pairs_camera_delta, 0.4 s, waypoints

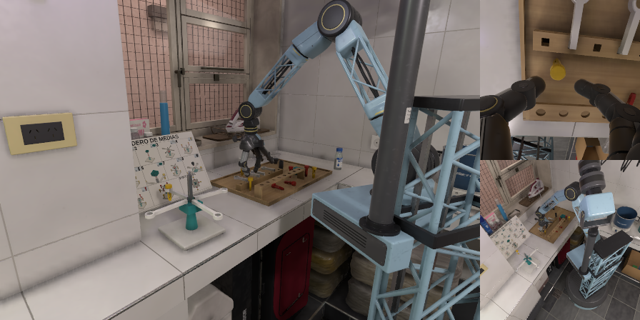R 54 46 1283, 3 95 32, 63 -27 73, 38, tips 0 -32 176, 30 124 157, 0 29 178, -30 124 157. Base. Camera 503, 1 -96 -27

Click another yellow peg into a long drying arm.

position x=-4 y=+20 z=+6 rotation rx=-0.3 ry=+0.7 rz=+0.0 grip=-1 thumb thumb_x=+0 thumb_y=+1 thumb_z=+0 index index_x=+0 index_y=+0 index_z=+0 middle middle_x=+0 middle_y=-1 middle_z=+0 ring ring_x=+0 ring_y=+0 ring_z=+0 | base forward=+0 left=+0 turn_left=+0.1
